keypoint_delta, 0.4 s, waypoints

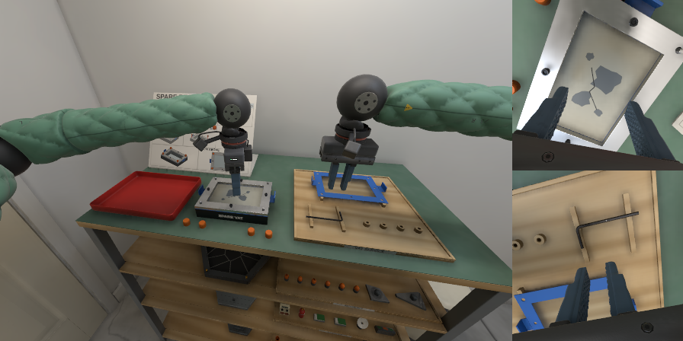R 209 276 392, 0 100 0, -99 0 17, 20. L -56 307 441, 0 100 0, -8 0 100, 66. Base. Camera 379, 0 51 86, 100 0 0

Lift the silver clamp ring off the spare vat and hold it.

R499500500501501500501501499 L500500496519500498479500500 B500500500
